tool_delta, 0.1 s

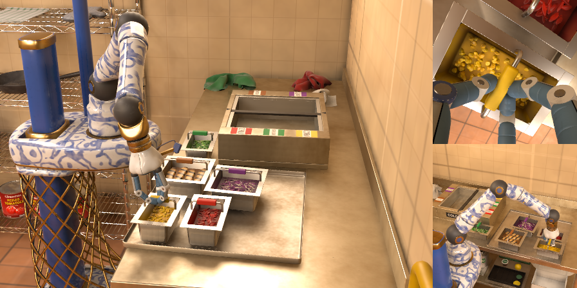R -156 710 1281, 26 97 -5, -16 0 -99, 9, tips 0 -17 146, 7 8 142, -7 7 143. Base. Camera 814, 0 40 92, 100 1 0

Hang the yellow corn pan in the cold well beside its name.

R510497471500500500491t500517492i496489495m506489495 B500500500
